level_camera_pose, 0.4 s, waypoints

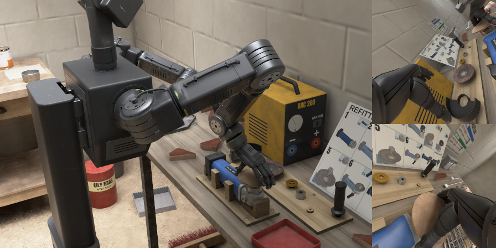R 169 747 1229, 0 100 0, 82 0 -57, 81, tips 13 -20 99, 17 98 100, 3 93 103, -10 93 101, -23 86 86. L 121 688 1566, 38 92 -5, -84 37 40, 81, tips 13 10 103, 18 -89 104, 3 -90 105, -11 -90 102, -24 -88 86. Base. Camera 856, -2 41 91, 100 5 0
R542687557500600500582500443081t500500500i500500500m500500500r500500500l500500500 L530672641538592495416537540081t500500500i500500500m500500500r500500500l500500500 B500500500

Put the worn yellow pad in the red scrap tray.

R542687557499600499600501492080t498511504i501490505m500497501r500494502l499500500 L530672642
